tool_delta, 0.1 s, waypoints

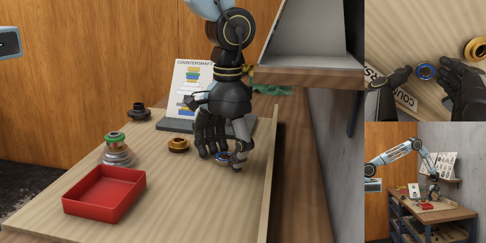R 92 337 652, 0 100 1, -48 -1 88, 65, tips 0 -44 176, 30 43 178, 0 43 178, -30 43 178. Camera 373, -1 37 93, 100 2 0

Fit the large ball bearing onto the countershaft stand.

R500500501500500500482t500510500i500491500m500490500r500490500
